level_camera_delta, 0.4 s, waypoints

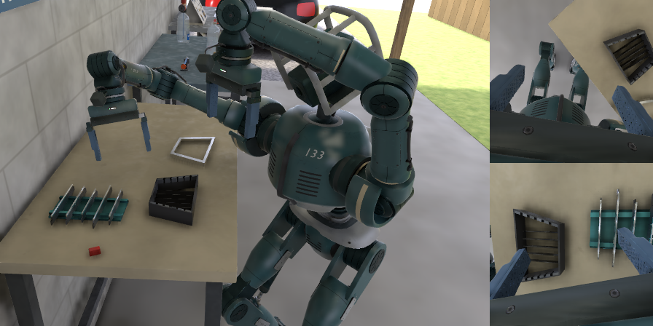R -264 481 892, 23 93 -29, -96 16 -24, 110. L -6 325 760, 0 100 0, -65 0 76, 110. Base. Camera 656, 4 48 87, 100 -7 0

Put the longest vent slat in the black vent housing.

R492502496520510511500 L500500500 B500500500
